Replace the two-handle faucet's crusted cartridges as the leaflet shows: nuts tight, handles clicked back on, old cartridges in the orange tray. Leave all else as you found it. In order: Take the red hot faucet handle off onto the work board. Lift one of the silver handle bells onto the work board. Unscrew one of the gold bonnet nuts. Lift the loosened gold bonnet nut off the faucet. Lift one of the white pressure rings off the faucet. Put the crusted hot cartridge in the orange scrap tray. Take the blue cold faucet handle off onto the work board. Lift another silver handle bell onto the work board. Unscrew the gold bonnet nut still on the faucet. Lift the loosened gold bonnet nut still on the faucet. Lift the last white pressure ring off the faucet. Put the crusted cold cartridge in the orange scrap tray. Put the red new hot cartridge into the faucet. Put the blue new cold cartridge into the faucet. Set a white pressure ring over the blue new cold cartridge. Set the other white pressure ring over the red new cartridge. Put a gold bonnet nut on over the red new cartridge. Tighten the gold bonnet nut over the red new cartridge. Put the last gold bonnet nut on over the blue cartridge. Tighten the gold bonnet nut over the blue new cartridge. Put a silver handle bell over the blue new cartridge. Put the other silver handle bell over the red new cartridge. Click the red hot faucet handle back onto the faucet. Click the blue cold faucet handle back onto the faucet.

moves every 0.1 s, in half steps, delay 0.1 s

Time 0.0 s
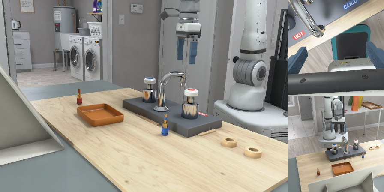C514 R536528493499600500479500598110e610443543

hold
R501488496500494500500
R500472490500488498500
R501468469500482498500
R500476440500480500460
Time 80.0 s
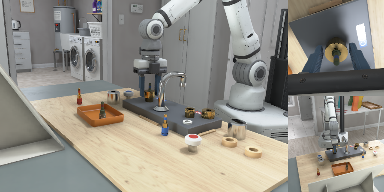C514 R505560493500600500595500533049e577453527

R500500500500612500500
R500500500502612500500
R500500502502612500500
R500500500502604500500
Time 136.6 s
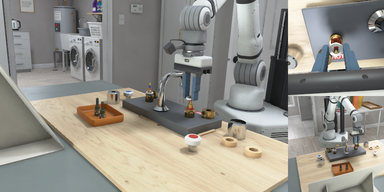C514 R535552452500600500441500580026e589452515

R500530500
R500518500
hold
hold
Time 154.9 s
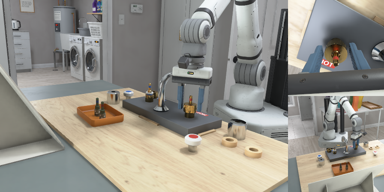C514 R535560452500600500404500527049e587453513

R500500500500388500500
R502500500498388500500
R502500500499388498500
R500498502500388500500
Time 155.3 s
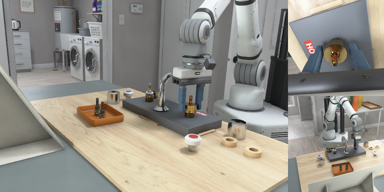C514 R535560452500600500415500447049e587453513

R498500500500388500500
R500500500498388500500
R500500500498388500500
R500498500498388500500
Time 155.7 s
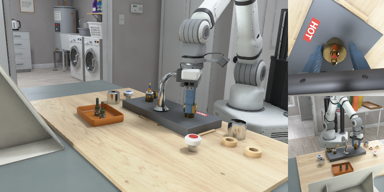C514 R535560452500600500482500402049e587453513

R500500500500388500500
R500500500500396500500
R500500500500434500500
R500498500498474500500
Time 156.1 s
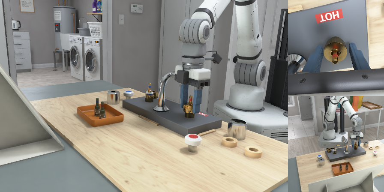C514 R535560452500600500555500417049e587453513

hold
R500500500500502500460
R500500500500502500460
R500500500500500500460
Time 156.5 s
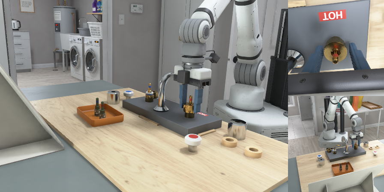C514 R535560452500600500559500419048e587453513

R501500502500500500460
R502500500500500500490
R502500500500500500490
R502500500500500500490
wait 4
R502500500500546500500
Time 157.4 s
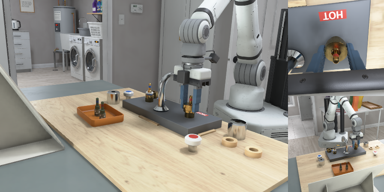C514 R535560452500600500559500419039e587453513

R502500500502592500500
R502500499502612500500
R502500499502614500500
R503500497502614500500
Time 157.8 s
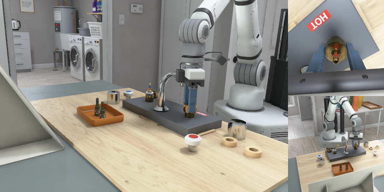C514 R535560452500600499511499401039e587453513

R503500497502614500500
R503500497502614500500
R503500495502614499500
R501500494500614498500
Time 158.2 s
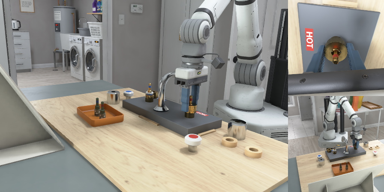C514 R535560453499600500426499433039e587453513

R501500494500614498500
R499500494500614500500
R500500492500614500500
R497500493500614500500
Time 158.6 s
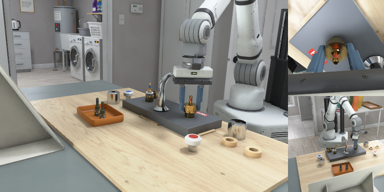C514 R536560453500600500400500509039e587453513

R497500493500614500500
R497500493500614500500
R496500493500614502500
R495500495500614502500
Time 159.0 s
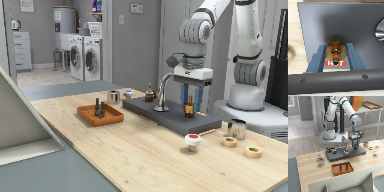C514 R536560452501600500440500580039e587453513

R495500495501614502500
R495500497501614502500
R495500497501614502500
R495500497501614502500
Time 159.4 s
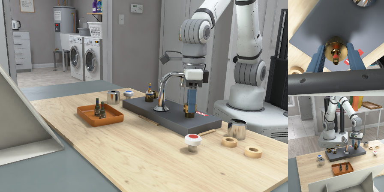C514 R536560452501600499519500598039e587453513

R494500499504614501500
R494500499504614501500
R496500501502614500500
R496500501502614500500
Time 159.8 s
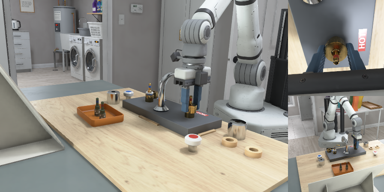C514 R536560452500600500585500552039e587453513

R498500501502614500500
R498500501502614500500
R498500501502606499510
R500500502502566499500
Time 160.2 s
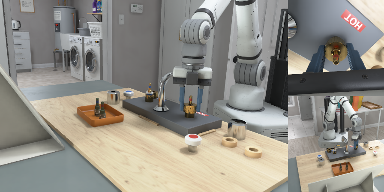C514 R535560452500600500596500472039e587453513

R500500500502524500500
R500500500500504500500
R500498500500492500500
R500498502500454500500
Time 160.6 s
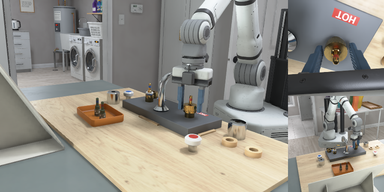C514 R535560452500600500589500454049e587453513

R502500500500412500500
R502500500499392498500
R500500500499388498500
R498500500498388500500
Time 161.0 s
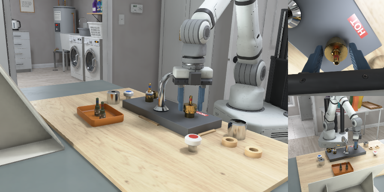C514 R535560452500600500599500515049e587453513

R500500500500388500500
R500500500500388500500
R500500500498388500500
R500500500498388500500
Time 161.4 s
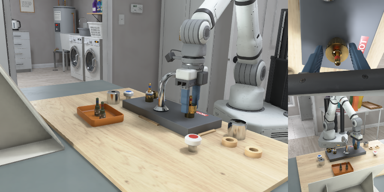C514 R535560452500600500555500583049e587453513

R500498500500388500500
R500500500500386500500
R500500500498388500500
R500500500498388500500
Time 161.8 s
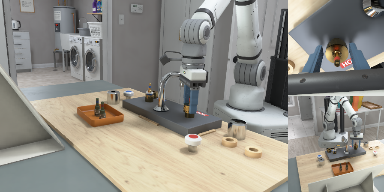C514 R535560452500600500475500597049e587453513

R500498500500388500500
R500500500500388500500
R502500500500388500500
R502500500500388500500
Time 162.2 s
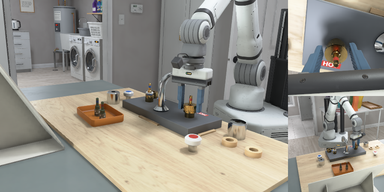C514 R535560452500600500412500547049e587453513

R500498500500388500500
R500500500498388500500
R500500500498388500500
R500500500500388500500
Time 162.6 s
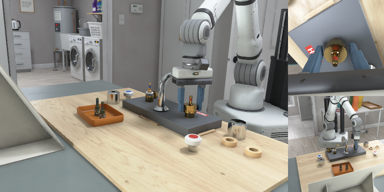C514 R535560452500600499406500466049e587453513

R500500500500388500500
R500500500500388500500
R500498500498388500500
R500500500498386500500
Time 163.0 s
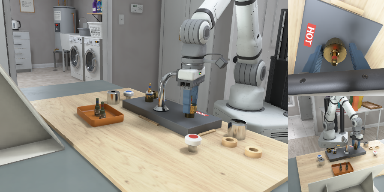C514 R535560452500600500462500408049e587453513

R500500500500388500500
R500500500500388500500
R500500500498396500500
R500500502498434500500
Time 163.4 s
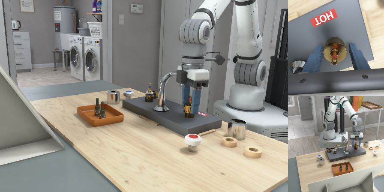C514 R535560452500600500542500409049e587453512

R500498500500476500500
hold
R500500500500500500460
R500500502500500500460
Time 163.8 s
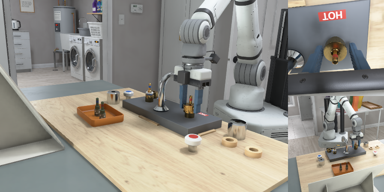C514 R535560452500600500559500419049e587453513

R500500500500500500460
R502500499500500500461
hold
hold
R502500499500542500500
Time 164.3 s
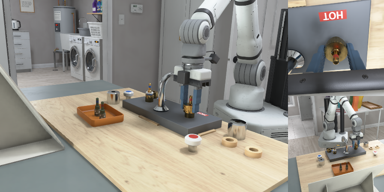C514 R535560452500600500559500420039e587453513

R502500499500586500500
R502500499500604500500
R502500499502604500500
R502500499502604500500
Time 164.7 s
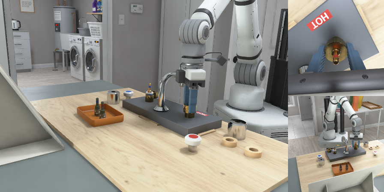C514 R535560452500600500505500400039e587453513

R503500497502604500500
R503500497502604500500
R501500496502606500500
R501500494502606499500
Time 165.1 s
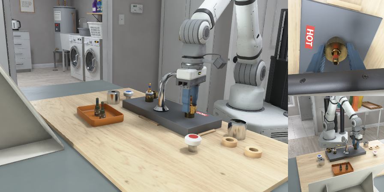C514 R535560452499600500435499424039e587453513

R501500494500604498500
R501500494500604498500
R499500494500604500500
R499500494500604500500
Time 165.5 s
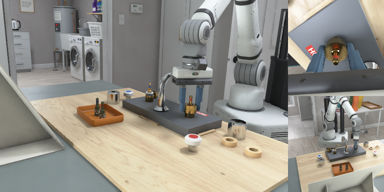C514 R535560453500600500400500491039e587453513

R499500494500606500500
R497500493500606500500
R497500493500604500500
R497500495500604502500
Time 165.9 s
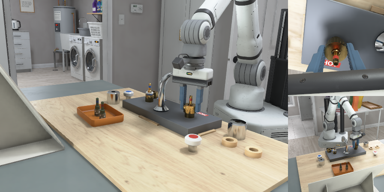C514 R536560452500600500422500562039e587453513

R495500495500604502500
R495500495501604502500
R495500495501604502500
R495500497501596502500
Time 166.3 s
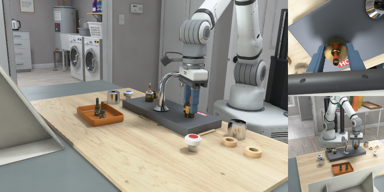C514 R536561452501600500477500597039e587453513

R495500497501586502500
R497500497501576502500
R499500498500566500500
R501500496500542500500
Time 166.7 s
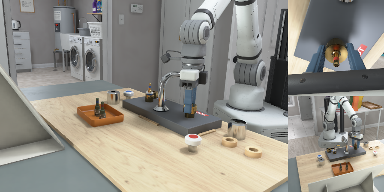C514 R535561452500600500537500593039e587453513

hold
hold
hold
R499500498500504500517
hold
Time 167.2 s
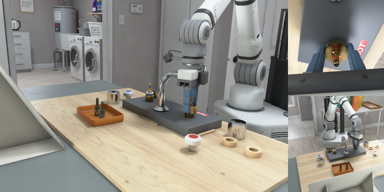C514 R535561452500600500553500585039e587453513

hold
hold
hold
hold
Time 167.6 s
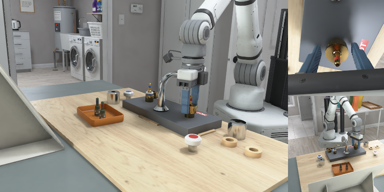C514 R535561452500600500554500584056e587453513

R500484500500494500500
R500456500500480500500
R499426506500470500500
R495408513500468500500
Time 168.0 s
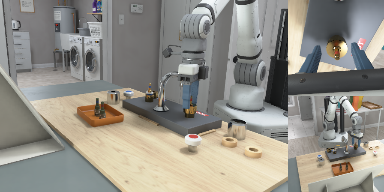C514 R535554452500600500546500589056e588452514

R490402524500468500500
R483404535500468500500
R476416550500468500500
R468432566500468498500
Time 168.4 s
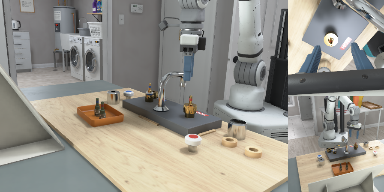C514 R532534458499600500523500597056e593449522

R461452579500468498500
R456472588500468500500
R454488592500468500500
R453502594502468500500
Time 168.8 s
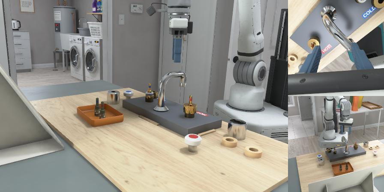C514 R524525475500600499499501600056e596446531

R454518592502468500500
R456532588500468500500
R460548581500468500500
R464564572501468502500
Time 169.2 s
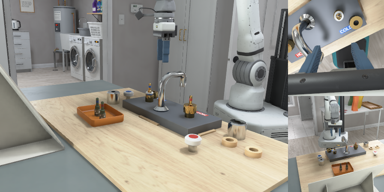C514 R514529495501600499475501597056e595446535

R472580557501468502500
R480590541500468500500
R488588526500468500500
R495572513501468502500
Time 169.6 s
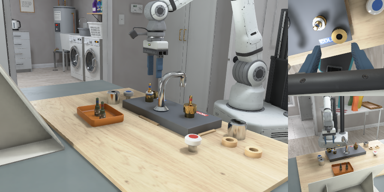C514 R509547506501600499453501588056e588447536

R499546504501476502500
R500520500500488500500
hold
hold
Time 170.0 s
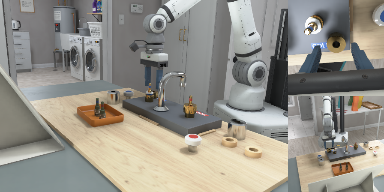C514 R508556507500600500441500580056e584449535

hold
R500500500
R500504500
R500518500
R500534500
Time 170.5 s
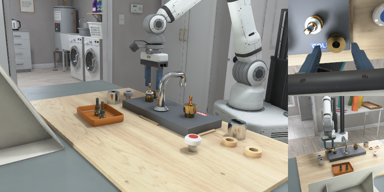C514 R508556507500600500441500581056e584449535

R500542502
R500538502
R500522500
hold
